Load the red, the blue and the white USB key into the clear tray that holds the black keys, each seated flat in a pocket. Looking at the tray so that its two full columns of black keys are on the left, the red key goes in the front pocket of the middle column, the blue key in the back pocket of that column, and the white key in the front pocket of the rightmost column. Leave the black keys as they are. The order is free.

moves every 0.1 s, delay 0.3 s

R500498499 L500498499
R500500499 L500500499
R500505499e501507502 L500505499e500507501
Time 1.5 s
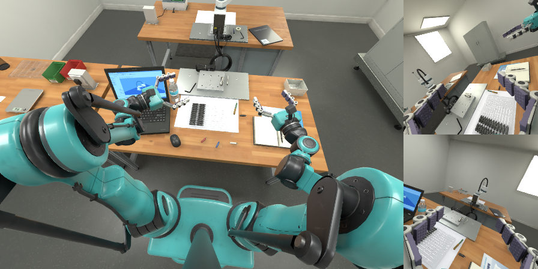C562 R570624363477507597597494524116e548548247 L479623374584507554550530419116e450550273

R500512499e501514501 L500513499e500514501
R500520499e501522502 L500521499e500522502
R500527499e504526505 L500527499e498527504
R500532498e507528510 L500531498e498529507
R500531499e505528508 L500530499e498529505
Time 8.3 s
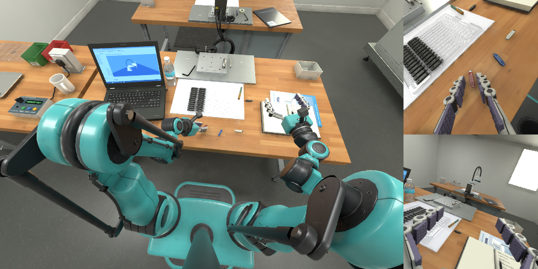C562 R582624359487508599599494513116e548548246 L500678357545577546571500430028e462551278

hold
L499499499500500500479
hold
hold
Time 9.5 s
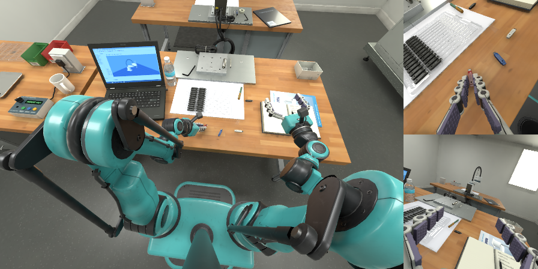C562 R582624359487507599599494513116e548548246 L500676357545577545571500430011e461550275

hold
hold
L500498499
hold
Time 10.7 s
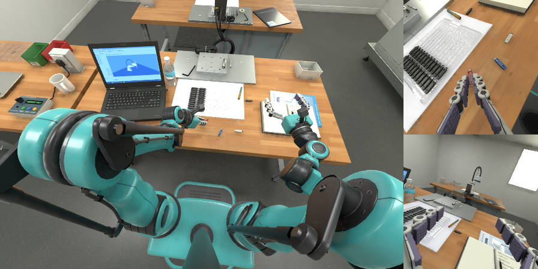C562 R582624360487507599599494513116e548548246 L502670365545582536558504418011e460550272

L504488528498523507500
L503490526498523507500
L502493524497524506500
L501496524497524505500
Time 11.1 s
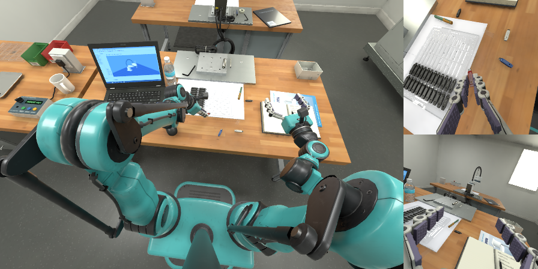C562 R582624359487507599599494513116e548548246 L504666374545586523537505407011e461551279

L500500522497523504500
L499503519497521503500
L499504515497518502500
L499503511498514501500
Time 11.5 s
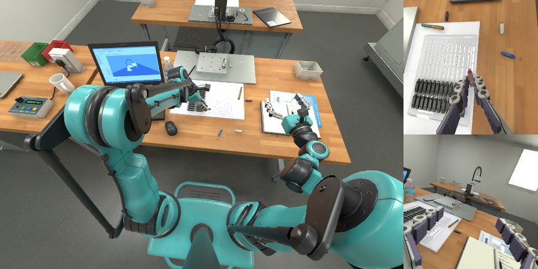C562 R582624359487508599599494513116e548548246 L504665382543590508511503401011e463556290

L499502508499510501500
hold
hold
hold
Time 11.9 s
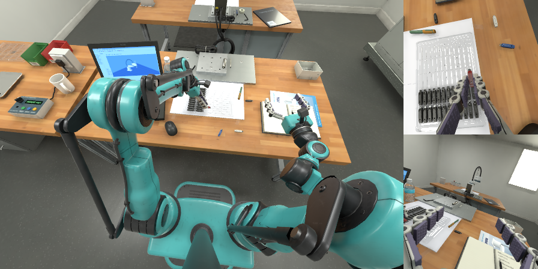C562 R582624359487508599599494513116e548548246 L504667387542591497493500400011e464560298

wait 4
L502506498500501502500
L506513497500501504500
L508517497500501504500
L508516497500501504500
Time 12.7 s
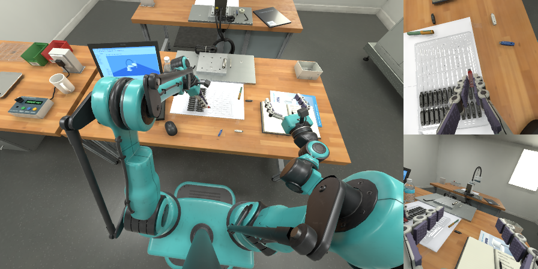C562 R582624359487507599599494513116e548548246 L504667387541591496490500400011e464561299

L505512498
L503510498
L502506499
L502504499
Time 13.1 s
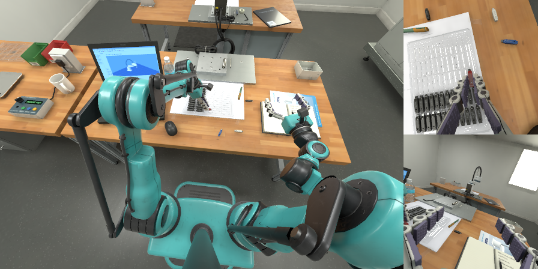C562 R582624359487508599599494513116e548548246 L507673386537593496489500401011e466562301

hold
hold
L500499499
hold
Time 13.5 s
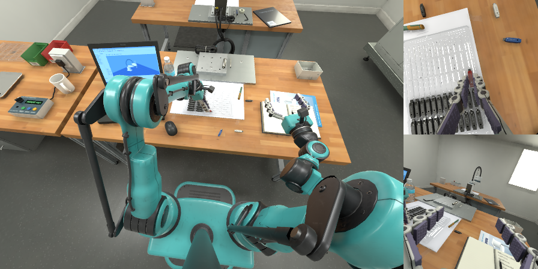C562 R582624359487507599599494513116e548548246 L508675386537593496489500401011e467563302

hold
L500499499500500500510
L500499499500500500509
hold
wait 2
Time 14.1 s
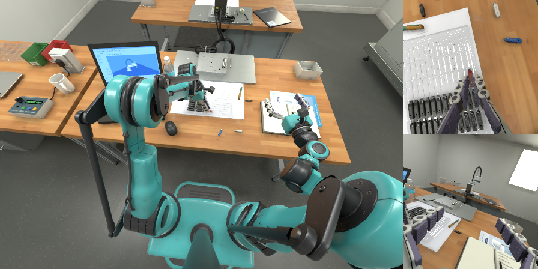C562 R582624359487507599599494513116e548548246 L508676386537593496489500401013e467563303

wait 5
L500489499500500500506
L503480498500500499512
L512474492501500497500
L524474485501500495506
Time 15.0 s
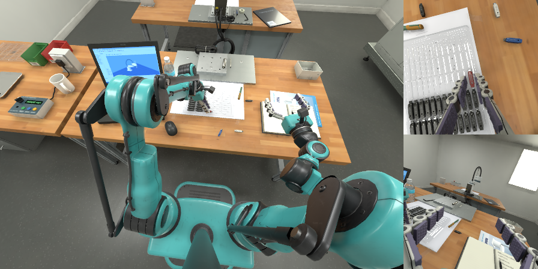C562 R582624359487507599599494513116e548548246 L508674386537593495489499401023e467563302

L537481476501500492500
L546488470501500490503
L551496464500501488500
L551501461499500488500
